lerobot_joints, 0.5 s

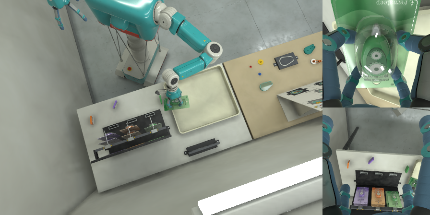R joints 149 41 -86 66 143 -115 -23, 333 -69 497, 0 0 -100, 0 100 0, 126, tips 0 -73 123, 72 0 123, 0 72 123, -72 0 123. L joints 33 84 -15 117 65 -98 106, 449 494 133, 33 32 -89, -25 -88 -41, 61, tips 0 39 123, 39 0 123, 0 -36 123, -36 0 122. Torso joints 334. Base. Camera 662 488 1201, -14 -5 -99, -38 93 0
{"right_j1.pos": 149.4, "right_j2.pos": 41.4, "right_j3.pos": -85.6, "right_j4.pos": 66.2, "right_j5.pos": 142.9, "right_j6.pos": -115.1, "right_j7.pos": -23.0, "right_grip.pos": 100, "right_thumb_x.pos": 0.0, "right_thumb_y.pos": -72.6, "right_thumb_z.pos": 123.2, "right_index_x.pos": 72.4, "right_index_y.pos": 0.0, "right_index_z.pos": 123.3, "right_middle_x.pos": 0.0, "right_middle_y.pos": 72.4, "right_middle_z.pos": 123.3, "right_ring_x.pos": -72.4, "right_ring_y.pos": 0.0, "right_ring_z.pos": 123.3, "left_j1.pos": 33.2, "left_j2.pos": 83.7, "left_j3.pos": -15.1, "left_j4.pos": 116.9, "left_j5.pos": 64.6, "left_j6.pos": -98.2, "left_j7.pos": 105.6, "left_grip.pos": 49, "left_thumb_x.pos": 0.0, "left_thumb_y.pos": 38.8, "left_thumb_z.pos": 122.7, "left_index_x.pos": 38.9, "left_index_y.pos": 0.0, "left_index_z.pos": 123.0, "left_middle_x.pos": 0.0, "left_middle_y.pos": -36.0, "left_middle_z.pos": 122.5, "left_ring_x.pos": -36.2, "left_ring_y.pos": 0.0, "left_ring_z.pos": 122.3, "t1.pos": 334.1, "forward.pos": 0.0, "left.pos": 0.0, "turn_left.pos": 0.0}

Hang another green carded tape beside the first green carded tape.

{"right_j1.pos": 149.4, "right_j2.pos": 41.4, "right_j3.pos": -85.6, "right_j4.pos": 66.2, "right_j5.pos": 142.9, "right_j6.pos": -115.1, "right_j7.pos": -23.0, "right_grip.pos": 100, "right_thumb_x.pos": 0.0, "right_thumb_y.pos": -72.5, "right_thumb_z.pos": 123.2, "right_index_x.pos": 72.3, "right_index_y.pos": 0.0, "right_index_z.pos": 123.3, "right_middle_x.pos": 0.0, "right_middle_y.pos": 72.3, "right_middle_z.pos": 123.3, "right_ring_x.pos": -72.3, "right_ring_y.pos": 0.0, "right_ring_z.pos": 123.3, "left_j1.pos": 41.2, "left_j2.pos": 81.3, "left_j3.pos": -25.9, "left_j4.pos": 129.8, "left_j5.pos": 53.7, "left_j6.pos": -102.0, "left_j7.pos": 88.7, "left_grip.pos": 37, "left_thumb_x.pos": 0.0, "left_thumb_y.pos": 25.6, "left_thumb_z.pos": 120.1, "left_index_x.pos": 18.8, "left_index_y.pos": 1.0, "left_index_z.pos": 117.9, "left_middle_x.pos": 1.0, "left_middle_y.pos": -20.0, "left_middle_z.pos": 118.5, "left_ring_x.pos": -19.3, "left_ring_y.pos": 1.0, "left_ring_z.pos": 118.3, "t1.pos": 334.1, "forward.pos": -0.2, "left.pos": 0.0, "turn_left.pos": 0.0}
